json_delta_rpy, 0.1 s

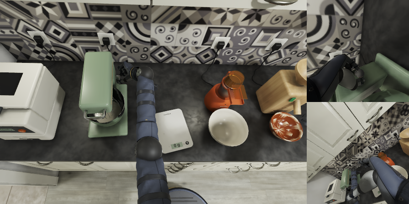R 331 -43 599, 29 93 -23, 93 -33 -15, 96, tips 15 -12 123, 21 106 124, 4 106 125, -13 107 122, -28 104 102. L 770 411 143, -7 77 -64, -98 7 19, 15, tips 18 -26 124, 15 -67 125, 6 -45 63, -10 -43 56, -22 -42 51. Camera 258 268 895, 45 -4 -89, 0 -100 4

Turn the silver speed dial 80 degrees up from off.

{"left": {"position": {"x": -0.2, "y": -0.5, "z": -0.1}, "rotation": {"roll": -0.1, "pitch": 0.7, "yaw": -0.1}, "grip": 0.00}}
